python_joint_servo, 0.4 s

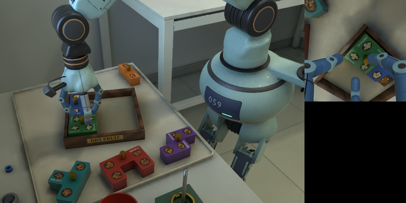R joints 18 33 91 5 50 94, 509 -160 100, 1 2 -100, -41 -91 -2, 50, tips 0 -33 146, 28 16 146, -28 17 147. Torso joints 286. Base. Camera 857 438 623, -58 -57 -59, -70 71 0
arm.servo_j([0.308, 0.570, 1.589, 0.079, 0.866, 1.637])
arm.gripper.move(0.050)
arm.move_thumb(0.000, -0.033, 0.146)
arm.move_index(0.028, 0.016, 0.146)
arm.move_middle(-0.028, 0.017, 0.147)
torso.move(0.286)
base.move(0.000, 0.000, 0.000)

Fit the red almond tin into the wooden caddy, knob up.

arm.servo_j([0.116, 0.514, 1.663, 0.020, 0.836, 2.247])
arm.move_thumb(0.000, -0.034, 0.146)
arm.move_index(0.029, 0.017, 0.146)
arm.move_middle(-0.029, 0.017, 0.147)
